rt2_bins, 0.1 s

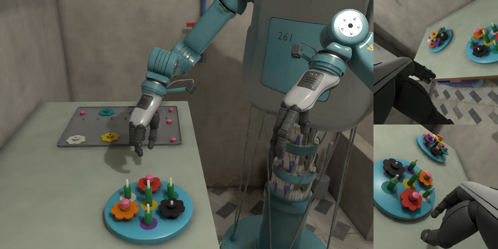R 495 -195 874, 0 0 -100, 97 23 0, 15, tips 16 25 125, 16 68 126, 6 43 74. L 388 132 991, 0 0 -100, -100 0 0, 96, tips 15 12 123, 21 -106 124, 4 -106 125. Base. Camera 931 357 1290, -65 -61 -44, -69 72 2

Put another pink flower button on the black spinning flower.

0 113 117 127 127 127 124 213 128 128 128 128 128 128 128 128 128 128 128 128 128 128 128 0 128 128 128 128 128 128 128 128 128 128 128 128
